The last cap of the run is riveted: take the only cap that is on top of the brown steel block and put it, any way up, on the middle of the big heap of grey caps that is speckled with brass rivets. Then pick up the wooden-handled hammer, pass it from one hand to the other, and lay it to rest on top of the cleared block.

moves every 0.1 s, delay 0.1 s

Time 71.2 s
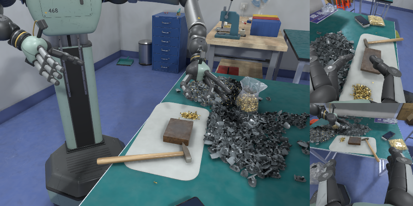C529 R434565423586548483485492401126t500425645i523574647m500574647r477574647e316576450 L540594437490550414401500512040t500530645i523397629m500472647r477398629e543524566

hold
hold
hold
hold
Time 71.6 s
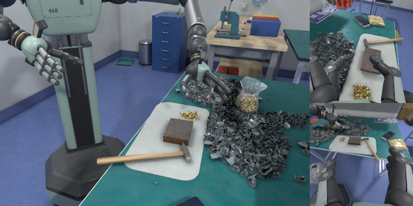C529 R434565423586548483485492401126t500425645i523574647m500574647r477574647e316576450 L540594437490550414401500512040t500530645i523397629m500472647r477398629e543524566

hold
hold
hold
hold
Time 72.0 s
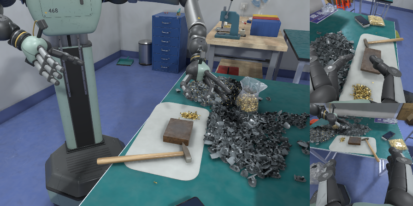C529 R434565423586548483485492401126t500425645i523574647m500574647r477574647e316576450 L540594437490550414401500512040t500530645i523397629m500472647r477398629e543524566

hold
hold
hold
hold
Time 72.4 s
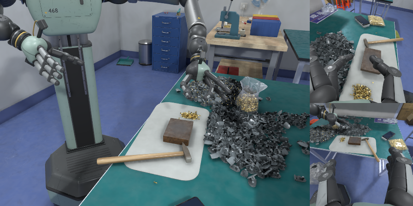C529 R434565423586548483485492401126t500425645i523574647m500574647r477574647e316576450 L540594437490550414401500512040t500530645i523397629m500472647r477398629e543524566

hold
hold
hold
hold
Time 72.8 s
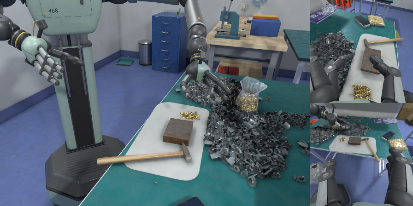C529 R434565423586548483485492401126t500425645i523574647m500574647r477574647e316576450 L540594437490550414401500512040t500530645i523397629m500472647r477398629e543524566

hold
hold
hold
hold
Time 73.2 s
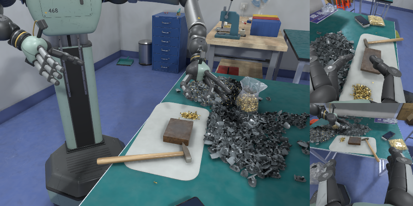C529 R434565423586548483485492401126t500425645i523574647m500574647r477574647e316576450 L540594437490550414401500512040t500530645i523397629m500472647r477398629e543524566

hold
hold
Lt500501500i500501501m500499500r500501501
Lt500510503i500506505m500490502r500506505
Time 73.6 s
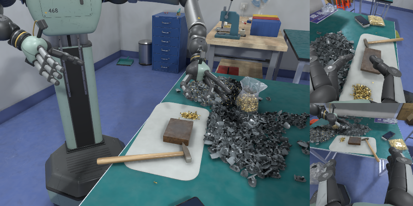C529 R434565423586548483485492401126t500425645i523574647m500574647r477574647e316576450 L540594437490550414401500512040t500530645i523397629m500472647r477398629e543524566

Lt500527504i500516511m500476503r500516511
Lt500538501i500523515m500461501r500524515
Lt500536498i500523513m500464498r500523513
Lt500523497m500476496r500515508
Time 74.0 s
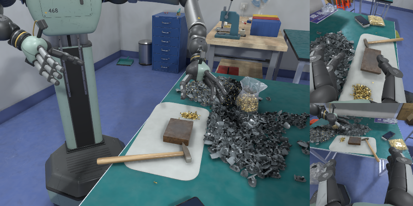C529 R434565423586548483485492401126t500425645i523574647m500574647r477574647e316576450 L540594437490550414401500512096t500556649i523414641m500442650r477415641e543524566

Lt500513497
Lt500508497
hold
Lt500503499
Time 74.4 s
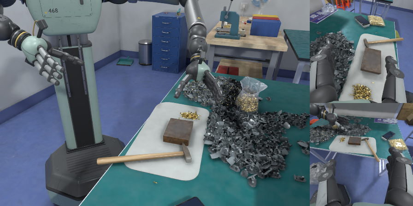C529 R434565423586548483485492401126t500425645i523574647m500574647r477574647e316576450 L540594437490550414401500512126t500573646i523426646m500426647r477426647e543524566

hold
hold
L493500492502495502500t500497500i500503500m500503500r500503500
L487501483504491504500t500493500i500507500m500507500r500507500
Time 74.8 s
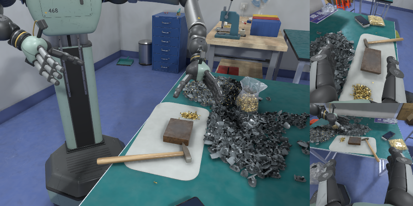C529 R434565423586548483485492401126t500425645i523574647m500574647r477574647e316576450 L540594436490550414401499511126t500576645i523426647m500426647r477426647e543524566

L484500482504493504500t500490500i500509500m500510500r500509500e500516485
L488499488503496503500t500490500i500510500m500510500r500510500e497524494
L494501496502495503500t500491500i500510500m500510500r500510500e495526501
L498500498502495502500t500493500i500511500m500510500r500511500e494526502
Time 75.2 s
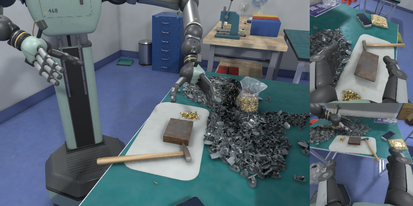C529 R434566423586548483485493401126t500425645i523574647m500574647r477574647e317576450 L535595429495555416400493501109t500565646i523437647m500438647r477438647e543530561

L496499495502496502500t500494499i500511500m500511500r500511500e493527498
L495499493501496502500t500494499i500511500m500511500r500511500e493526495
L497499495501495502500t500493499i500511500m500511500r500511500e492526496
L496499495502495502500t500492500i500511500m500511500r500511500e492524494
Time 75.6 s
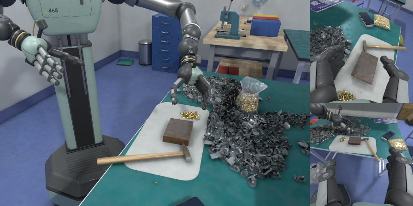C529 R434566423586548483485492401126t500425645i523574647m500574647r477574647e316576450 L534595427499557418401490494089t500558645i523450647m500451647r477451647e540541561

L495499494502496501500t500491500i500511500m500512500r500511500e491524491
L495499494502497501500t500491500i500512500m500512500r500511500e490524490
L493500492503495503500t500490500i500512500m500512500r500512500e485533485
L488500485505491505500t500490500i500510500m500505500r500510500e472552471
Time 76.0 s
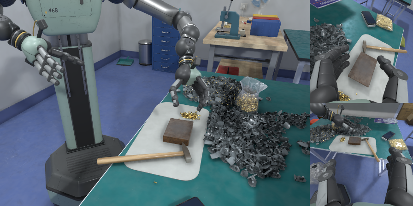C529 R434565423586548483485492401126t500425645i523574647m500574647r477574647e316575450 L532596424502559420401488488067t500549645i523463647m500464647r477463647e536551558

L484501479506488506500t500490500i500505500m500505500r500505500e457564455
L483501477507487506500t500490500i500504500m500504500r500504500e446561444
L483501479508486507500t500489500e439550438
L485500482508485507500t500498499r500503499e437537437
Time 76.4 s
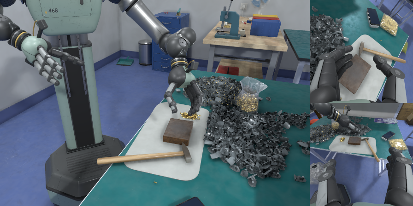C529 R434565423586548483485492401126t500425645i523574647m500574647r477574647e316576450 L527597416510567426407480469050t500538645i523471647m500470647r477471647e519576542

L486500484508485507500t500499500r500501500e439523439
L487501485509483508500t500498500e440510440
L489501486511480510500t500495500e442499443
L489502486513478511500t500495500e455492454
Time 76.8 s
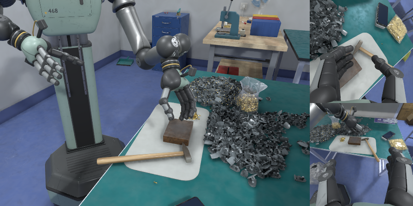C529 R434565423586548483485492401126t500425645i523574647m500574647r477574647e317576450 L522599409518577439421474444045t500535645i523472647m500472647r477472647e492587516

L489502487513477511500t500494499i500503499m500503499r500503499e474488467
L491501488513476511500t500497500i500500499m500500499r500500499e492487476
L493501488512476511500t500499500i500499500e502485479
L492502488512477511500m500499500r500498500e506482479
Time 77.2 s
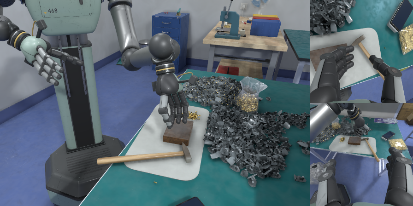C529 R434565423586548483485493401126t500425645i523574647m500574647r477574647e316576450 L519601404519590462451475417039t500529645i523473646m500473646r477473646e477583500

L493503488512477511500e508478477
L493503488512477510500e508475476
L493503489512478510500
L494504491510480510500
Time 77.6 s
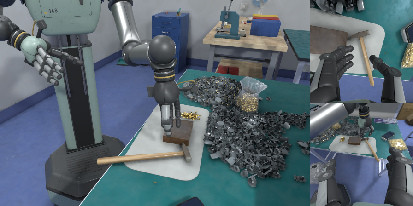C529 R434566423586548483485492401126t500425645i523574647m500574647r477574647e316576450 L515603399512598485487487402040t500530645i523472647m500472646r477472646e480574490

L494504491508482509500
L495509493507487507500
L495515494504492504500
L496518496502495502500
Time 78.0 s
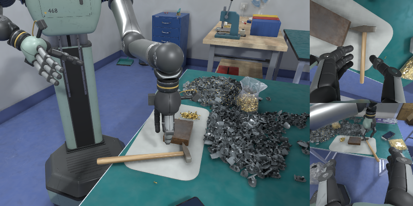C529 R434565423586548483485492401126t500425645i523574647m500574647r477574647e316576450 L513608395501600499511499401040t500530645i523472647m500472646r477472646e481562480

L498515498
L499509499e497495496
hold
L500499501
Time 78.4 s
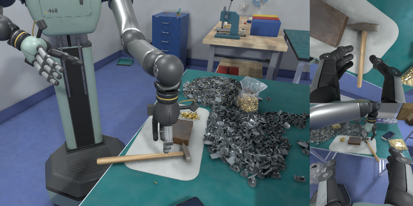C529 R434565423586548483485492401126t500425645i523574647m500574647r477574647e316576450 L512613393500600500514500401040t500530645i523472647m500472646r477472646e481560478

hold
hold
hold
L500499502
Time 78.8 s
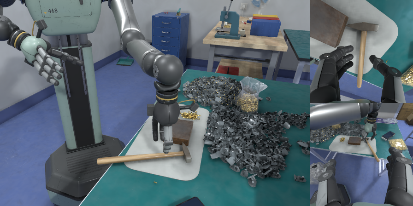C529 R434565423586548483485493401126t500425645i523574647m500574647r477574647e316576450 L512613393500600500514500401040t500530645i523472647m500472646r477472646e480559478

L501499503
hold
hold
hold
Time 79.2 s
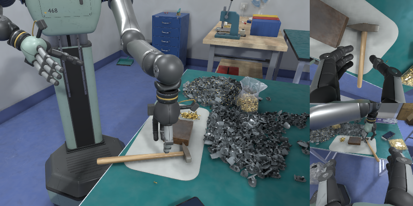C529 R434565423586548483485493401126t500425645i523574647m500574647r477574647e316576450 L512613394500600500514500401040t500530645i523472647m500472646r477472646e480560479

hold
L500499501
hold
hold
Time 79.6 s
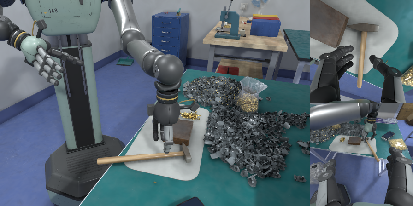C529 R434565423586548483485492401126t500425645i523574647m500574647r477574647e316576450 L513613393500600500514500401040t500530645i523472647m500472646r477472646e480560479

hold
hold
hold
hold
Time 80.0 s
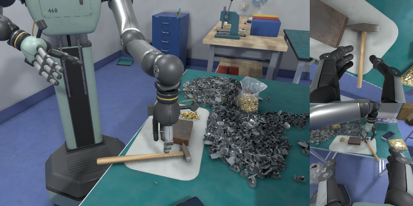C529 R434565423586548483485492401126t500425645i523574647m500574647r477574647e316576450 L512613393500600500514500401040t500530645i523472647m500472646r477472646e480560479

hold
hold
hold
hold
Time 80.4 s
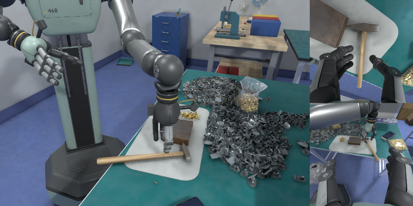C529 R434565423586548483485492401126t500425645i523574647m500574647r477574647e316576450 L512613393500600500514500401040t500530645i523472647m500472646r477472646e480560479

hold
hold
hold
hold
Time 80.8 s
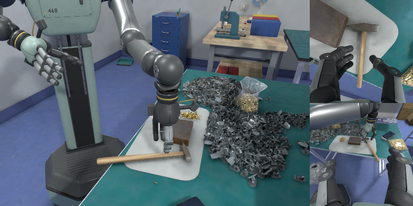C529 R434565423586548483485492401126t500425645i523574647m500574647r477574647e316576450 L512613393500600500514500401040t500530645i523472647m500472646r477472646e480560479

hold
hold
hold
hold
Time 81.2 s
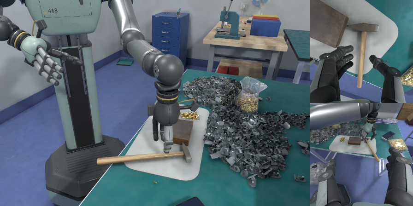C529 R434565423586548483485492401126t500425645i523574647m500574647r477574647e316576450 L512613393500600500514500401040t500530645i523472647m500472646r477472646e480560479

hold
hold
hold
hold
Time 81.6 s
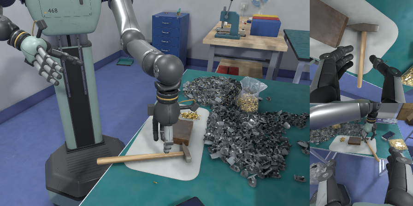C529 R434565423586548483485492401126t500425645i523574647m500574647r477574647e316576450 L512613393500600500514500401040t500530645i523472647m500472646r477472646e480560479

hold
hold
hold
hold
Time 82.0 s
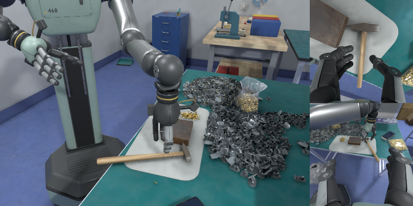C529 R434565423586548483485492401126t500425645i523574647m500574647r477574647e316576450 L512613393500600500514500401040t500530645i523472647m500472646r477472646e480560479

hold
hold
hold
hold
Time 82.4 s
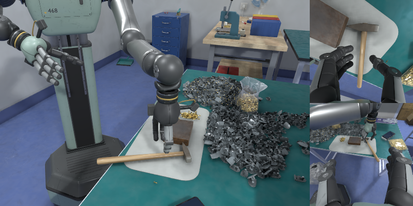C529 R434565423586548483485492401126t500425645i523574647m500574647r477574647e316576450 L512613393500600500514500401040t500530645i523472647m500472646r477472646e480560479

hold
hold
hold
hold
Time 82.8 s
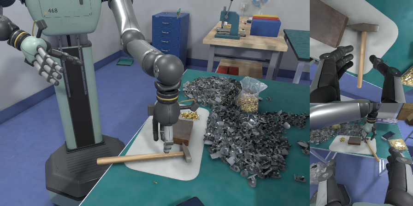C529 R434565423586548483485492401126t500425645i523574647m500574647r477574647e316576450 L512613393500600500514500401040t500530645i523472647m500472646r477472646e480560479

hold
hold
hold
hold
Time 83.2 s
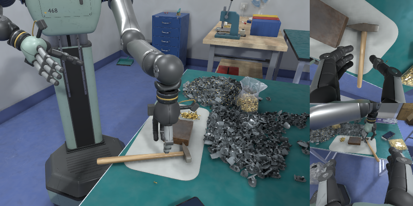C529 R434565423586548483485492401126t500425645i523574647m500574647r477574647e316576450 L512613393500600500514500401040t500530645i523472647m500472646r477472646e480560479

hold
hold
hold
hold
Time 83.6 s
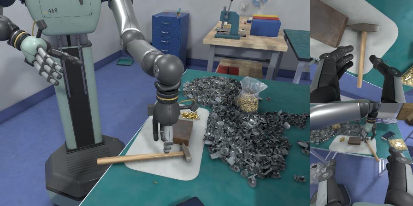C529 R434565423586548483485492401126t500425645i523574647m500574647r477574647e316576450 L512613393500600500514500401040t500530645i523472647m500472646r477472646e480560479

hold
hold
hold
hold
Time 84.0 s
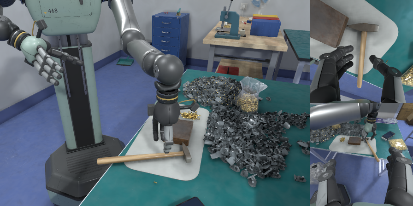C529 R434565423586548483485492401126t500425645i523574647m500574647r477574647e316576450 L512613393500600500514500401040t500530645i523472647m500472646r477472646e480560479

hold
hold
hold
hold
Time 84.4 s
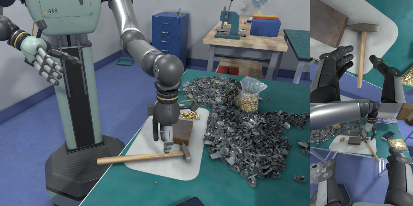C529 R434565423586548483485492401126t500425645i523574647m500574647r477574647e316576450 L512613393500600500514500401040t500530645i523472647m500472646r477472646e480560479

hold
hold
hold
hold
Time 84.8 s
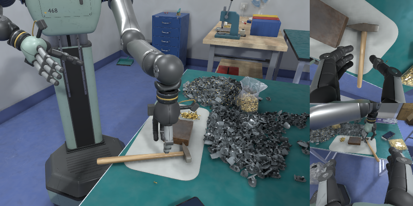C529 R434565423586548483485492401126t500425645i523574647m500574647r477574647e316576450 L512613393500600500514500401040t500530645i523472647m500472646r477472646e480560479

hold
hold
hold
hold
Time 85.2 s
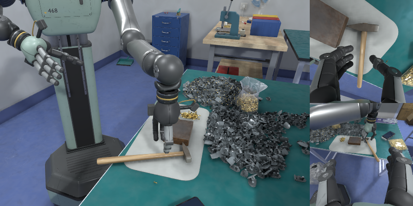C529 R434565423586548483485492401126t500425645i523574647m500574647r477574647e316576450 L512613393500600500514500401040t500530645i523472647m500472646r477472646e480560479

hold
hold
hold
hold
